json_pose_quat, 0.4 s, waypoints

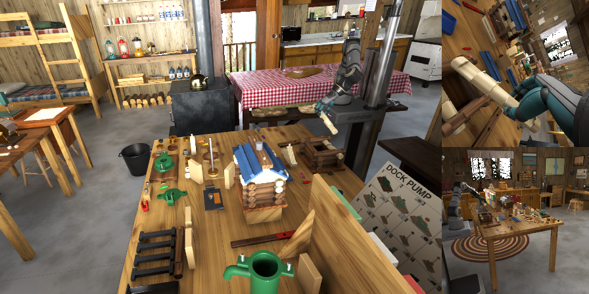R 388 396 1052, 10 -25 -96, 98 20 4, 21, tips 13 22 104, 19 55 105, 3 56 105. Base. Camera 997 1500 1545, -7 -87 -49, -99 11 -6
{"arm": {"position": [0.388, 0.396, 1.052], "rotation": [0.117, 0.629, 0.766, -0.067], "gripper": 0.021, "thumb": [0.013, 0.022, 0.104], "index": [0.019, 0.055, 0.105], "middle": [0.003, 0.056, 0.105]}, "base": [0.000, 0.000, 0.000]}

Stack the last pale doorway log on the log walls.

{"arm": {"position": [0.349, 0.432, 0.990], "rotation": [-0.028, 0.706, 0.707, 0.021], "gripper": 0.006, "thumb": [0.014, 0.040, 0.099], "index": [0.017, 0.044, 0.102], "middle": [0.003, 0.049, 0.102]}}
